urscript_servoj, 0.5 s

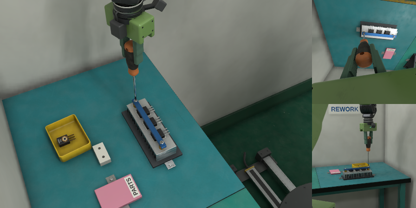R joints 5 29 106 0 45 -62, 791 -59 222, 0 0 -100, -84 54 0, 31. Torso joints 599. Base. Camera 625 533 769, 12 -64 -76, -99 -17 -1
servoj([0.0812, 0.5099, 1.8534, 0.0006, 0.7777, -1.0812])
rq_move(179)
set_torso([0.599])
set_base([0.000, 0.000, 0.0000])

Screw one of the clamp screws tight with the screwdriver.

servoj([0.0807, 0.5125, 1.8475, 0.0010, 0.7822, -1.8861])
rq_move(252)
set_base([0.000, 0.000, -0.0002])
